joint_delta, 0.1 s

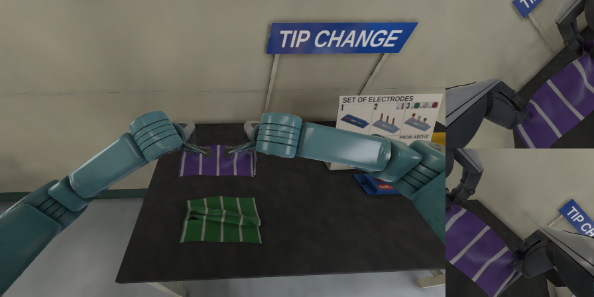R joints 83 30 -76 121 32 -96 80, 517 -80 197, 22 0 -98, 98 0 22, 0, tips 16 41 123, 21 55 125, 4 53 124. L joints 63 25 -53 122 20 -103 60, 517 97 196, 22 -1 -98, -98 0 -22, 0, tips 16 -40 123, 21 -53 125, 4 -55 124. Torso joints 296. Base. Head 0 43. Camera 155 0 537, 73 0 -68, 0 -100 0

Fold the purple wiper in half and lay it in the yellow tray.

R499508502576503443534500t501508497i500494497m500499500 L495495493570490433525500t500491497i500506498m500502499 T499 B500500500
